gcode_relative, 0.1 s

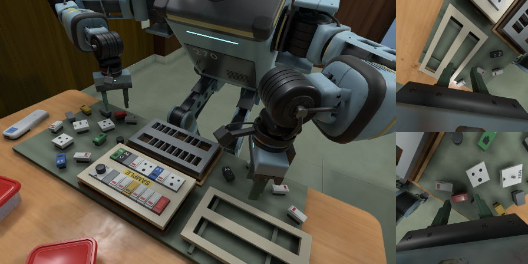R 396 -258 81, 0 0 -100, 80 -59 0, 54. L 547 267 164, -2 0 -100, -93 -37 2, 41. Base. Camera 869 272 519, -72 -31 -62, -47 88 9

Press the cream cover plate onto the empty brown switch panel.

T1 G91 G1 X0.2 Y-0.2 Z-0.7 A0.0 B0.0 C0.2 S53.8
T2 G91 G1 X8.2 Y6.8 Z-12.0 A0.0 B-0.1 C-4.7 S40.8
